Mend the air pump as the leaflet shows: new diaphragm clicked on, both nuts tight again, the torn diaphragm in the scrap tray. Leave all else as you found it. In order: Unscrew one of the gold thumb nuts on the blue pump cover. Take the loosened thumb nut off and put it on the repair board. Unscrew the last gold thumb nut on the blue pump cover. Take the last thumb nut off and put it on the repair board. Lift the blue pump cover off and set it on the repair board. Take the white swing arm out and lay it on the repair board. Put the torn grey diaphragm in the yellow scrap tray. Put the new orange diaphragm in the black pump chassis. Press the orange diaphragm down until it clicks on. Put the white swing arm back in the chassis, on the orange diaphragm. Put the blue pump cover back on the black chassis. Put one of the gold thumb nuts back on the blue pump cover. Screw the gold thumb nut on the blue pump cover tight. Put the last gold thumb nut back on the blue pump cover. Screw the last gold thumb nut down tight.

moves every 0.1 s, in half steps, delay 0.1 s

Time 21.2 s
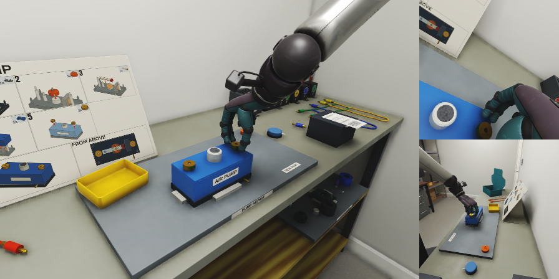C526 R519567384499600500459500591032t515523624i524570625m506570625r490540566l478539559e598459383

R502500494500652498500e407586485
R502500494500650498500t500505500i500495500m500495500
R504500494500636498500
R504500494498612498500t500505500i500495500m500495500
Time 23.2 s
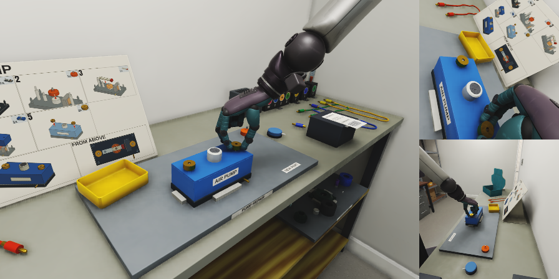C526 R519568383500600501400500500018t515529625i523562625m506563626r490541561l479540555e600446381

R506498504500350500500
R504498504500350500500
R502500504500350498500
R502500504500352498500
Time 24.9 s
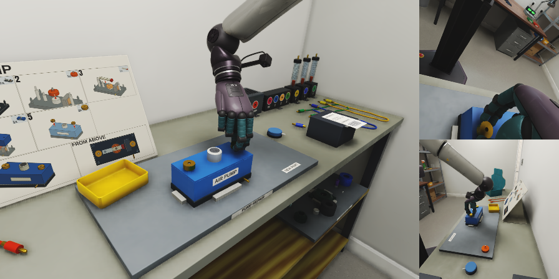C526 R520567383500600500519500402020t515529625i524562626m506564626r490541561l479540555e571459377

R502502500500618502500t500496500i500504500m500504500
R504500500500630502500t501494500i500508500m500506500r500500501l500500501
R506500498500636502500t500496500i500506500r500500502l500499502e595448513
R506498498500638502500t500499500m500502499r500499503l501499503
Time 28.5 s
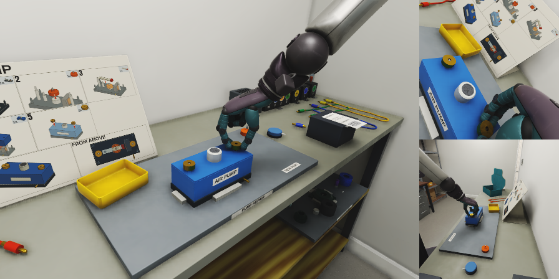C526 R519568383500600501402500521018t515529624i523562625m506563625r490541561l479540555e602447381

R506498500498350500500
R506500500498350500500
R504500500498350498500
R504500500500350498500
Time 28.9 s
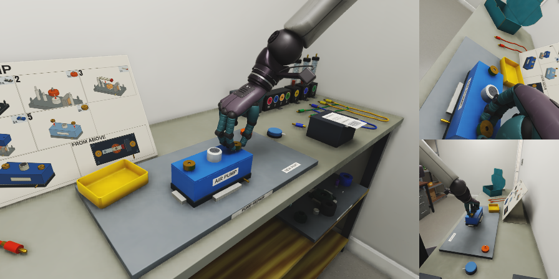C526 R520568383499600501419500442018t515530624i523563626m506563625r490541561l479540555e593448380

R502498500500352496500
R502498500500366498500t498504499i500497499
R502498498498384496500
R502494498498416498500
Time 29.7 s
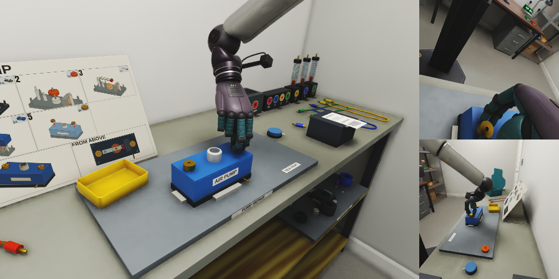C526 R520567384500600500524500403019t513529624i524562625m506564625r490541561l479540555e569460376

hold
hold
R502496498502528500500t500502500i500499500m500498500
R502498498502560500500t499500500i500499500m500501500
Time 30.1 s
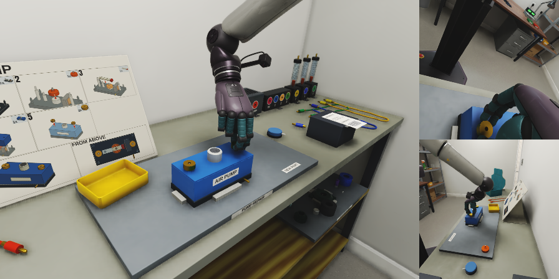C526 R520567383500600500523500403019t514529625i524563625m506564626r490541561l479540555e569460376

R502500500500594502500t500498500i500502500m500502500
R502502500500618502500t500496500i500504500m500504500e583464522
R502500498500630502500t501495500i500507500m500505500r500500501l500500501
R504500498500636502500r500500502l500500502
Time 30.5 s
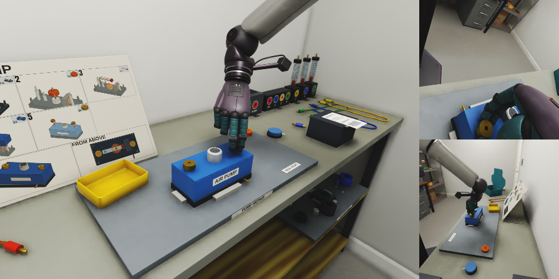C526 R520567383500600501475501403025t514526625i524566626m506567626r490541561l479540555e577457379

R506498496498638502500m500502499r500499503
R506498498498640502500t501500500r500499503l500500502
R504498498500640502500r500500502l500500502
R504498498500640500500r500500502
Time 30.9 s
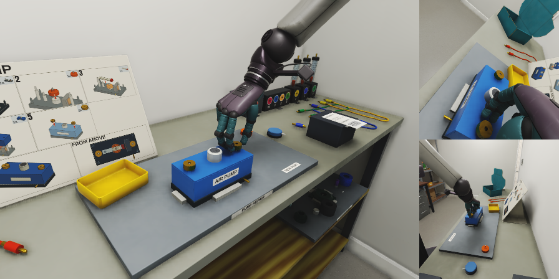C526 R520567383500600500415500447031t515524625i524570626m506570625r490540564l479540558e592448380

R504500496500640500500l500499501
R504498496500638500500r500500501
R504500494500638500500e543550513
R504500496500638500500l501500501
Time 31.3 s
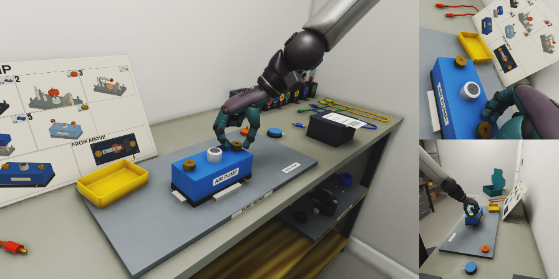C526 R519567383500600500402500521031t515524625i524570626m506570625r490540566l478539559e601446380

R504500496500638500500
R504498496502638500500e459578513
R502498494502638498500
R500498494502638498500e414578501
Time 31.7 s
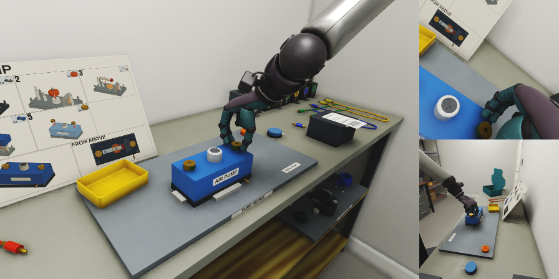C526 R520567384499600500452500588031t515524625i524570626m506570625r490540566l479539560e600459383

R500500494500638498500
R500500496500638498500e411578489
R500500496500640498500
R500502496500636498500t500506500i499494500m500495500
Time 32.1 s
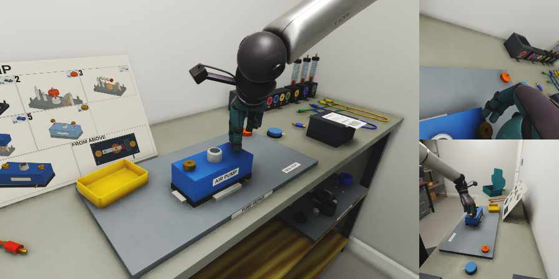C526 R519567384499600500526500597031t515524625i524570626m506570625r490540566l479539560e587471382

R502502496500626498500e439568481
R502502496500602498500t500506500i500494500m500495500
R502502496500542498500t500500499i500494500m500495500
R502500496500474500500i500494500m500495500
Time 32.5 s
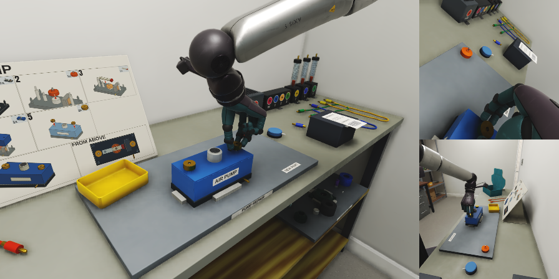C526 R519568383500600500573500568021t514529625i524564626m506565625r490540566l479539560e580478380

R502500496500414500500t501501500i500498500m500499500e535460513
R500500496500378500500t501506499i500498499m500499499r500500499l500500499
R500500494500360500500r500500497l500500497e571436517
R502498494500354500500t500506499i499497499m500498499
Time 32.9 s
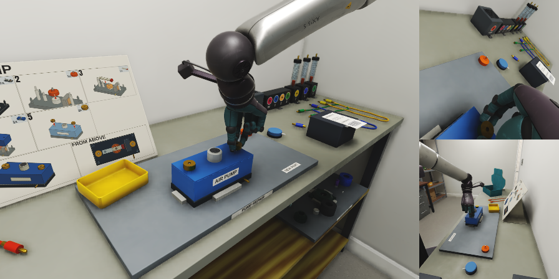C526 R519568383500600500539500592019t515529624i524562626m506564625r490540566l479539559e583474381

R504498496500350500500r500500497l500500497e595426511
R506498496500350500500
R506498496502350500500r500501498l500501498e592428499
R506498496502350500500
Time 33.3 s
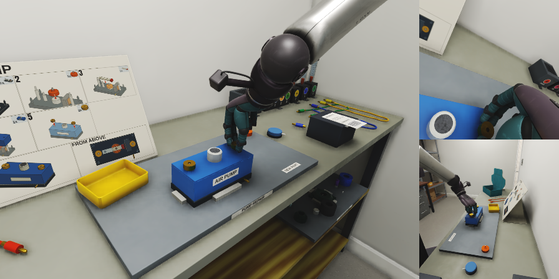C526 R519568383500600500459500591019t515529625i523561626m506563625r490540562l479540556e596463383

R506498496500350500500
R506498498500350500500
R506498500500350500500
R506498500500350502500
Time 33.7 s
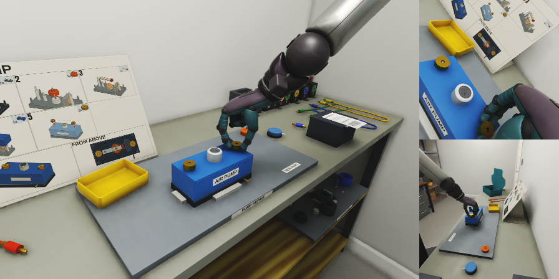C526 R519568383500600501402500521019t515529625i523561626m506563625r490541561l479540555e602447381

R506498502498350500500e438494493
R506498502498350500500
R504498504498350498500
R504498504500350498500e404548495
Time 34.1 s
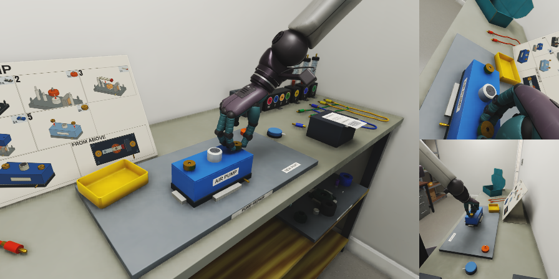C526 R520568383499600501413500451018t515529625i523561626m506564625r490541561l479540555e596446380

R502500504500350498500
R500498504500352498500
R500500502500364498500
R498498502500384498500
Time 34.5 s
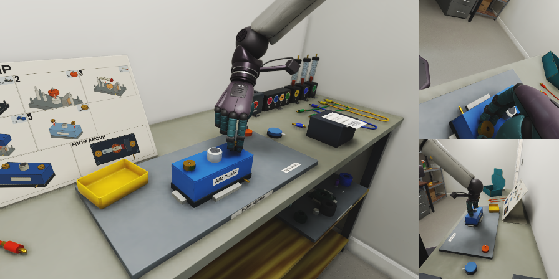C526 R520568383499600501477501403018t515530624i524562626m506564625r490541561l479540555e581454379

R498494500500416498500
R498490500500448498500
R500492498500474500500
hold
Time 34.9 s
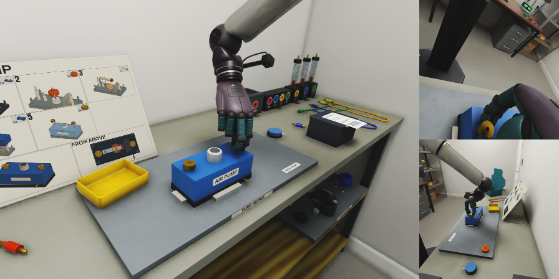C526 R520567384500600501522501403018t515530624i524562626m506564625r490541561l479540555e569459376

R500496498500496500500
hold
hold
hold
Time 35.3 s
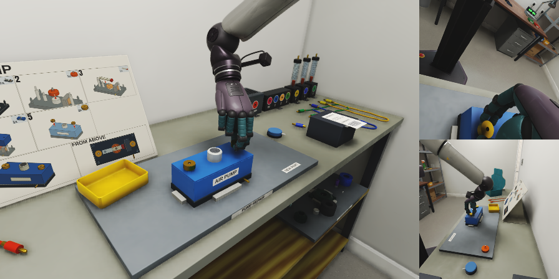C526 R520567383500600501526501403019t515530624i524562626m506564625r490541561l479540555e568459375

hold
R502490498
R504482500500502500500
R508476505500510500500
R513476509500522500500
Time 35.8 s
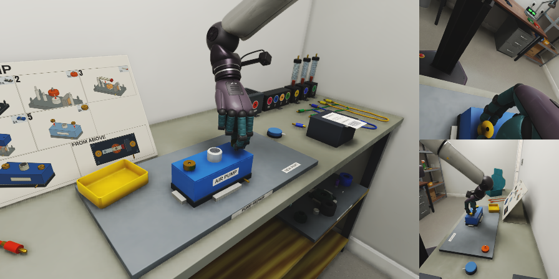C526 R520566383500600501525501403019t515530624i524562626m506564625r490541561l479540555e568458375

R523482518500534502500
R530488524500542502500
R540498529500546502500
R544506533500548500500
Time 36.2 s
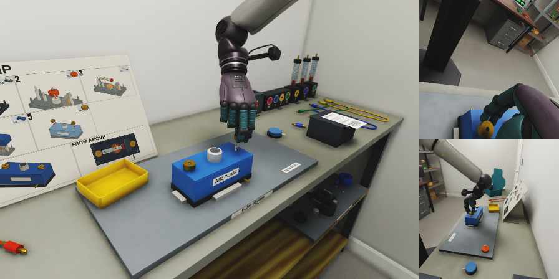C526 R523563386500600501507501400019t515530624i524562626m506564625r490541561l479540555e576454378

R547514536500548500500
R547520538500548500500
R545528536500548500500
R542536533500548502500
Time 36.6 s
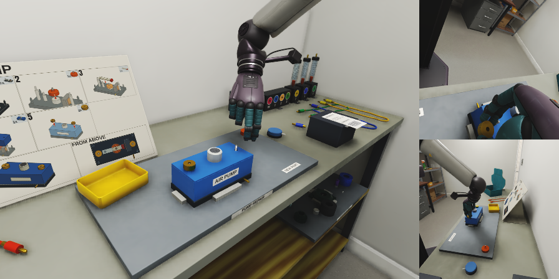C526 R529565391500600501484501401019t515530624i524562626m506564625r490541561l479540555e583454380

R536542529500548502500
R532548525500550502500
R527552520500550500500
R521554516500548500500
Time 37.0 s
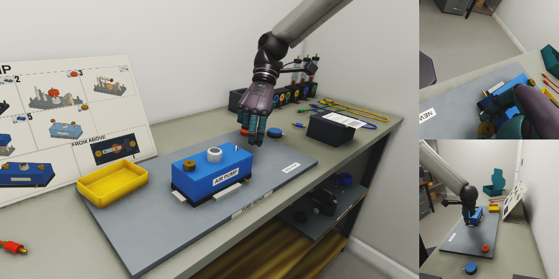C526 R535571397500600500458500409019t515530624i524562626m506564625r490541561l479540555e591458382

R515552511500548500500
R510546507500548500500
R508538503500544500500
R504530500500538500500
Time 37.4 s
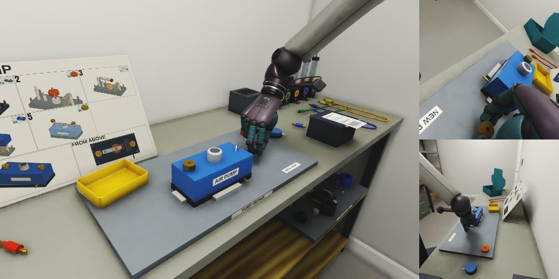C526 R538581399500600500433500426019t515530624i524562626m506564625r490541561l479540555e598463384

R504520500502526500500
R502514498t499504499i500498499m500498500
Rt500501500i500499500m500499500
R500504498t500499500i500501500m500501500
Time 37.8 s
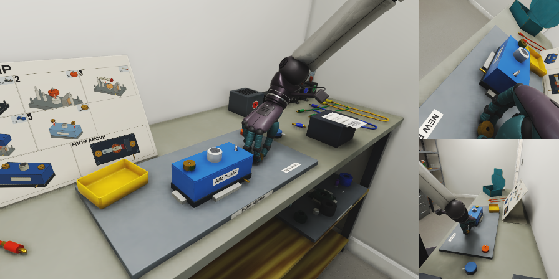C526 R538584399500600500423500436019t514530624i524562626m506564626r490541561l479540555e600464384

R500502498t501497500i500503500m500503499
Rt500495500i500505500m500505500
Rt500491500i500511500m500509500r500500502l500500502
Rt500494500i500508500m500505500
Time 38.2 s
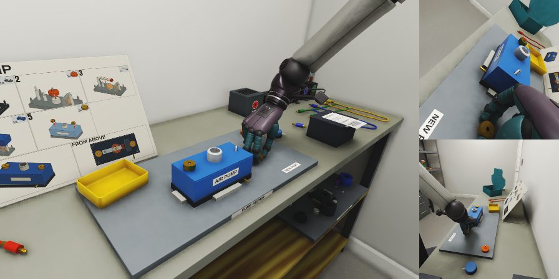C526 R538585399500600501423501436027t514525625i524566626m507569625r490541561l479540555e600465384

Rr500499503
Rr500500502l500500502
R502496500r500500502
R502482498r500500502
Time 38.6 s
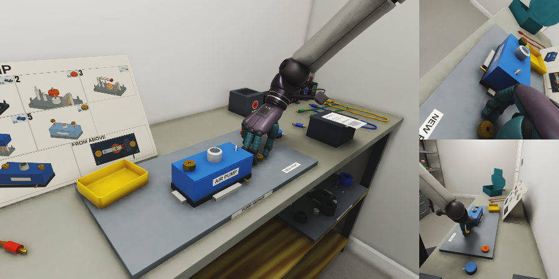C526 R538585399500600501423501436037t514521625i524573626m507573625r490540564l478540558e600465384

R500464498500502500500t501499500i500501500m500502500l500499501
R496438494500510500500l501499501
R487416485500522500500m500501500
R472406472500534502500e511406483
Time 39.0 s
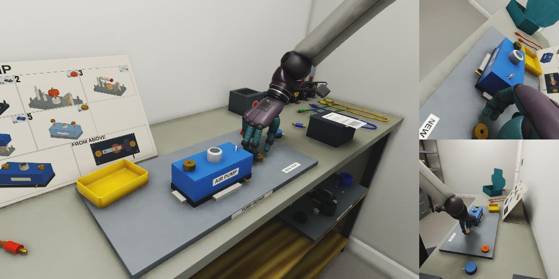C526 R538579399500600501421501438039t515520625i524574626m507574625r491540566l479539559e601461384

R455406456500544502500e504404478
R438420441500548500500
R425434430500550500500
R416452421498550500500
